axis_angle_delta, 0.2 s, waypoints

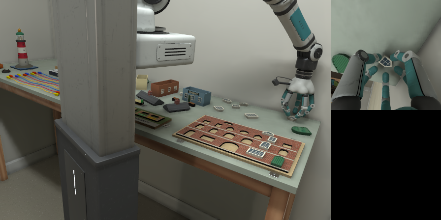R 706 -191 886, -1 0 -100, 95 -32 -1, 44, tips 0 -30 146, 28 -9 146, 18 24 146, -18 24 146, -29 -9 146. Base. Camera -372 -625 1244, 61 71 -35, 77 -63 6

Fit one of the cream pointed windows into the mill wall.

position: 0.2 0.0 -0.1; rotation: 0.20 -0.93 -0.32 0.3; gripper: 4.4; thumb: 0.0 0.0 0.0; index: 0.0 0.0 0.0; middle: 0.0 0.0 0.0; ring: 0.0 0.0 0.0; little: 0.1 0.0 0.0
